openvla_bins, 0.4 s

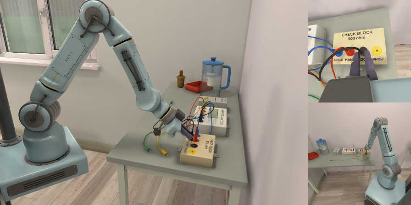R 129 116 843, 75 65 12, -17 36 -92, 11. Base. Camera 1268, 0 -94 -35

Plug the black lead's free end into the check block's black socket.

134 131 128 128 128 128 1 128 128 128
